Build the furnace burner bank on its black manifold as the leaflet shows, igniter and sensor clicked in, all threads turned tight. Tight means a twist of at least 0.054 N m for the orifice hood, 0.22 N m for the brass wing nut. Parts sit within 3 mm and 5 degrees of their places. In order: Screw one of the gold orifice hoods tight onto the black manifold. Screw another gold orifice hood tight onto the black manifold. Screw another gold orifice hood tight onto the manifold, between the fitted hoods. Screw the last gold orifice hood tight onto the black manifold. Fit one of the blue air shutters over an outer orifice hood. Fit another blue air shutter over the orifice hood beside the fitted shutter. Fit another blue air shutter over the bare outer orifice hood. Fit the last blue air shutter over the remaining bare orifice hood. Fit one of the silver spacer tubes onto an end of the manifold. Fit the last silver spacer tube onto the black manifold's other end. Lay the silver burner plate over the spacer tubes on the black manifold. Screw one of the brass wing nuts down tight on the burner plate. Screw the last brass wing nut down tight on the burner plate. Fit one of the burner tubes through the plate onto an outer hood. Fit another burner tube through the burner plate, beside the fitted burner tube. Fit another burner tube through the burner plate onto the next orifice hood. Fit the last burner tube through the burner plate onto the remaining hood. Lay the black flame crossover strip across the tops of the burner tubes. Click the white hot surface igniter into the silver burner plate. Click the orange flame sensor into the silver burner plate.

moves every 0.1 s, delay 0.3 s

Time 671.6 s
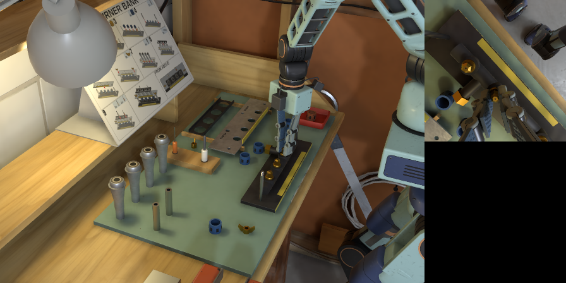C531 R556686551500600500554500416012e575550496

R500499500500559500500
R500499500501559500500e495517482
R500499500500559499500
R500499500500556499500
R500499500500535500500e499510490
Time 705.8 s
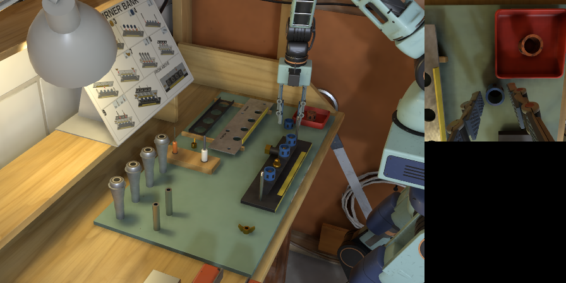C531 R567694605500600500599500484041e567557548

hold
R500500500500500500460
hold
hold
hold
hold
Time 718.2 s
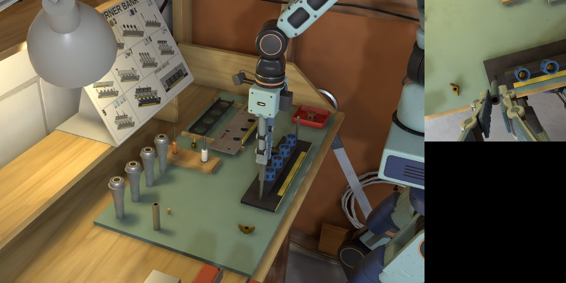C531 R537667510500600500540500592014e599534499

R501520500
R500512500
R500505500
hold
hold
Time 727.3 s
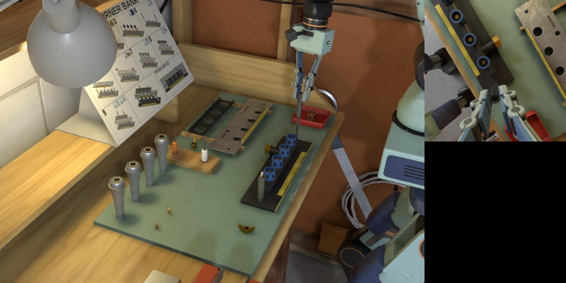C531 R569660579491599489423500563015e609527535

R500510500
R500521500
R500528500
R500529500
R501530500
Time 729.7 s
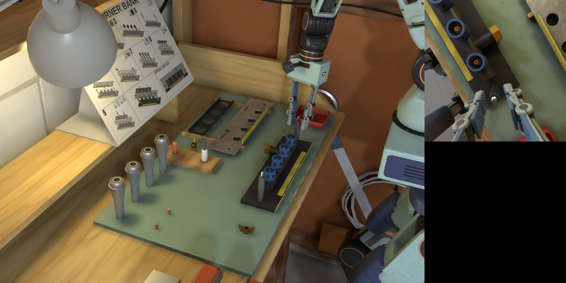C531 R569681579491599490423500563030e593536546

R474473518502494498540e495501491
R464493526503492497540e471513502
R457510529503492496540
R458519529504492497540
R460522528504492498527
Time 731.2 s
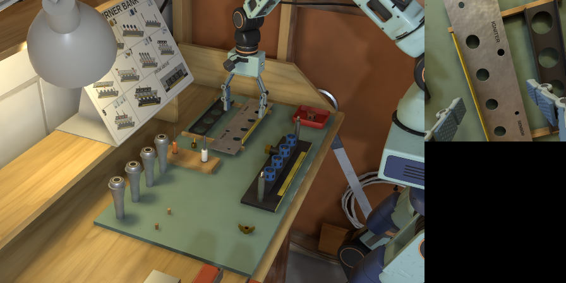C531 R531686603501600500409501541098e568557550

R500517500
R500521500
R500519500
R500516500
R500511500
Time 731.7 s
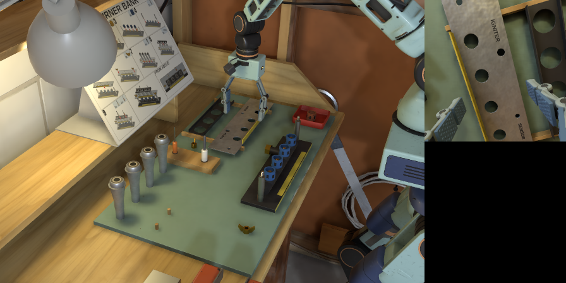C531 R531690603500600500409500541098e567558551

R500505500
hold
R500500500
hold
R500500500500500500460
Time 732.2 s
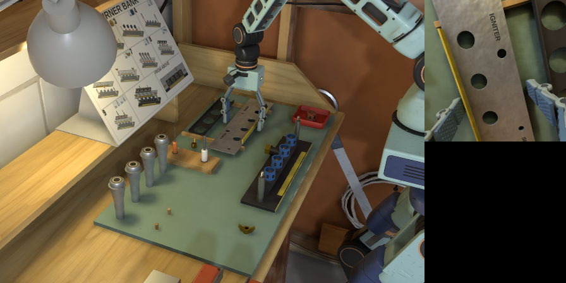C531 R531697603500600500409500541098e565562554

R500500500500500500460
R500500500500500500460
R500500500500500500460
R500500500500500500460
R500500500500500500490
R500498500500500500490
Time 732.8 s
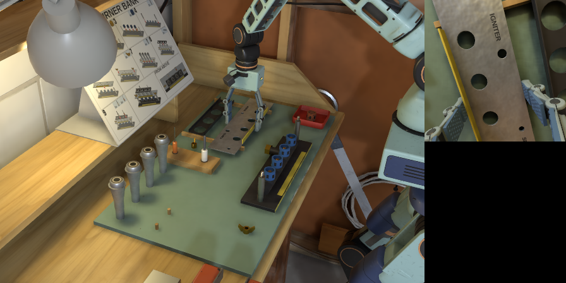C531 R531697603500600500409500541083e565562554

R501488498500500500490
R502475495
R505464484e513474478
R508460471e517469469
R511467458
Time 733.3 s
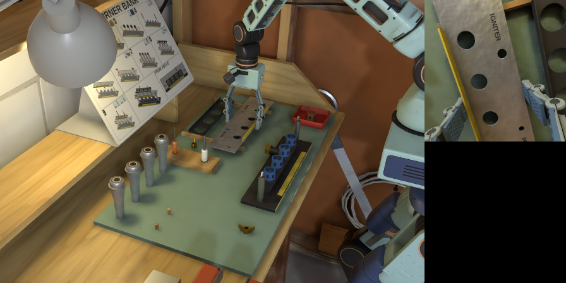C531 R532694602500600500409500541083e566561553

R513477450
R515484447
R515487447
R515488446
R515488447
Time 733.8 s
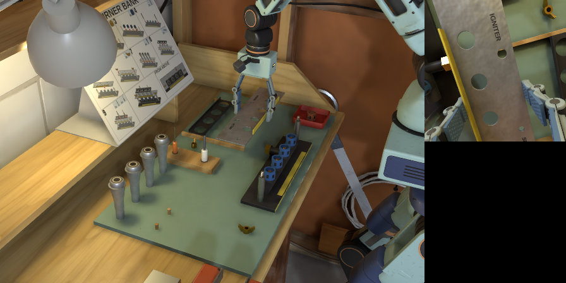C531 R537678583499600501409499541083e576545538

R515490448e524484475
R514493452e521488478
R510499463
R506504477
R503504489
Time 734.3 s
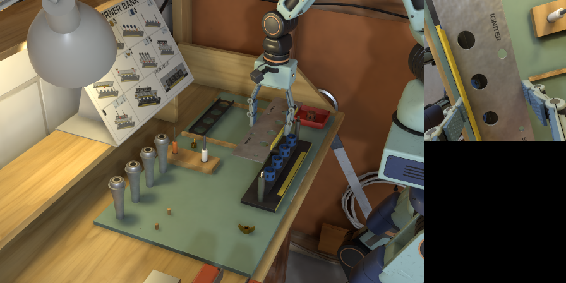C531 R547672552499600501409499541083e593533521

hold
hold
hold
hold
hold
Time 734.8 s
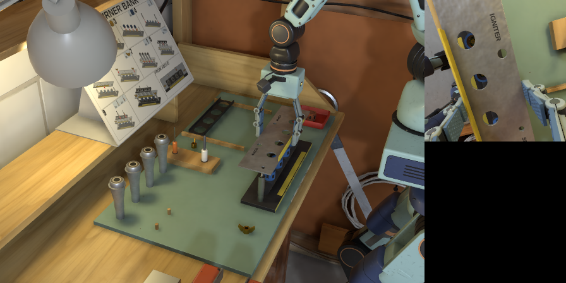C531 R549673546500600500409500541083e594532519

hold
R500502500
R500506499
R500507499
R500505500
R500502500
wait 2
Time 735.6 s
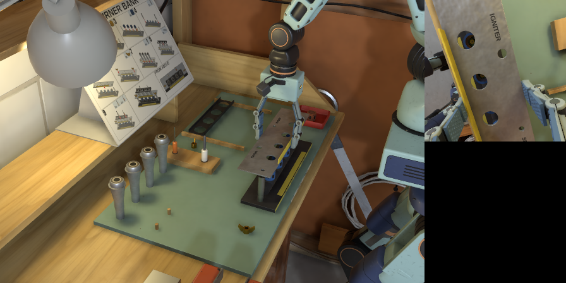C531 R549675545500600500409500541083e592533519

R500505500
R500509500
R500507501
hold
hold
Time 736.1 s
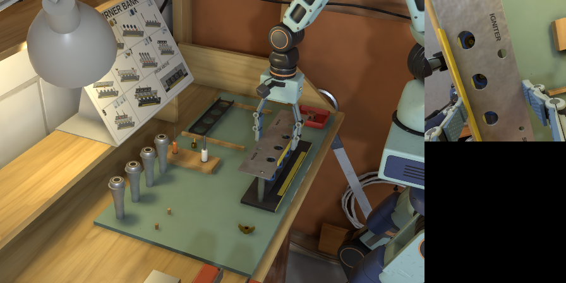C531 R549677545500600500409500541083e591534519

hold
R500500500500500500517
hold
hold
hold
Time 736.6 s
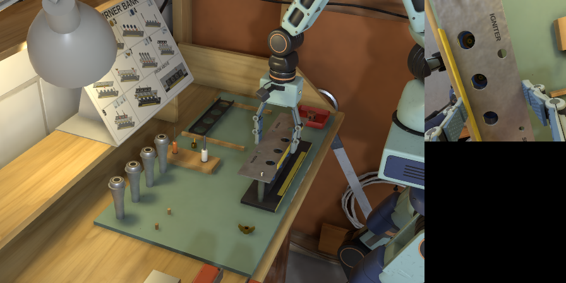C531 R549679546500600500409500541083e589535520

hold
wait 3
R500488498500499500500
R498476494500497500500
R494469483500489500500
R489469471500481500460
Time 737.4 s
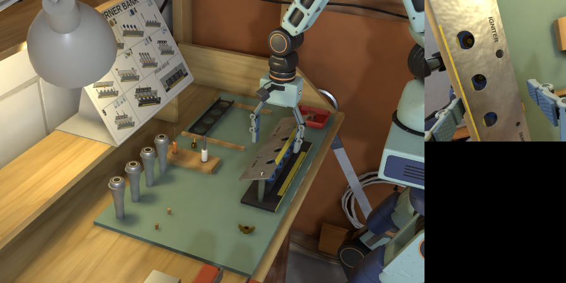C531 R549678545500600500409500541100e589535520

R484478460500474500460
R482489453500468500460
R480496449500466499460e495503485
R481499449500466499460e491505484
R481500448499466500460e490506485
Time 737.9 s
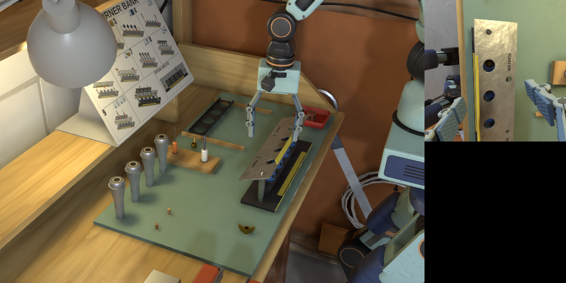C531 R544664531499600500400499509089e602529517

R480501449499466501473
R480503450499466500500
R481507450499467500500
R484517458499472501500
R488528467499478501500
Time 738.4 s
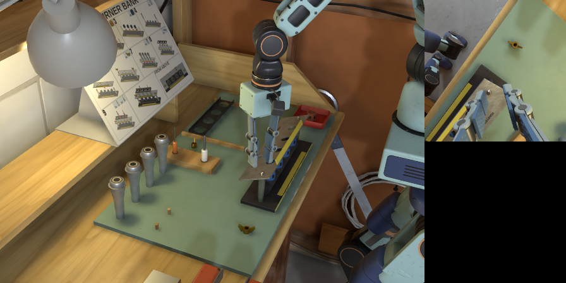C531 R534664502500600500416500446028e597532509

R492536480500486500500
R495539490499493501500
R498534496499498501500
R500524500e488511493
R500511501
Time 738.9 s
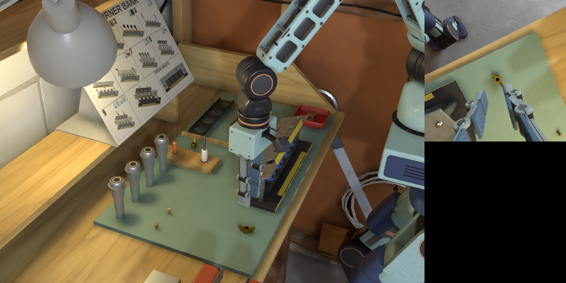C531 R527677484501600501445501416028e585541500

R501504501
hold
hold
R500508500
R500516500
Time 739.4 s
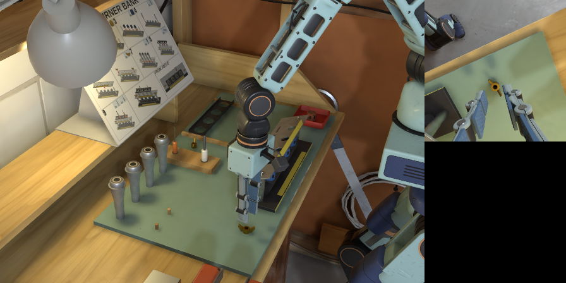C531 R527686484500600500446500416028e579546497

R499520500
R500520500
R500516500
R500511500
R500506500
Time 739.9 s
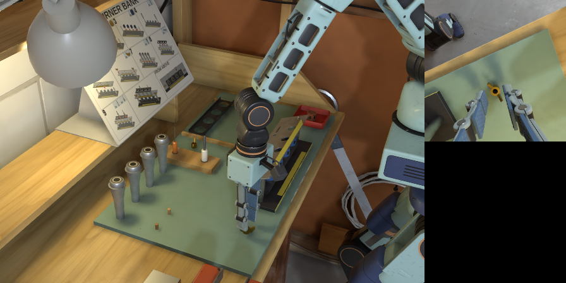C531 R527693484500600500445500416028e576549496

hold
hold
hold
R500500500500500500472
hold
hold
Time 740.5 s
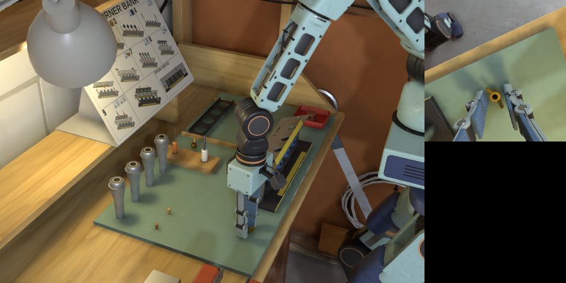C531 R527697484500600500445500416028e572552496

hold
hold
hold
R500493501
R500481501
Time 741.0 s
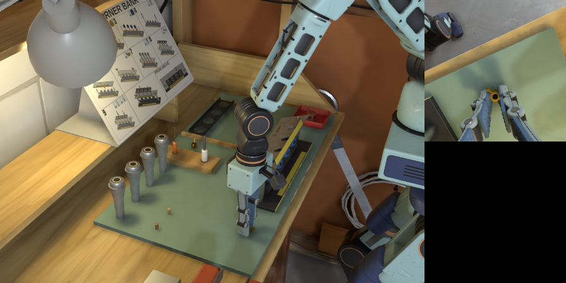C531 R527697484500600500445500416014e572552496

R501466503500497500500
R503454506500492500500e528474512
R506449513500483500500e532471519
R510451522500472499500e531472527
R510460527500468499500
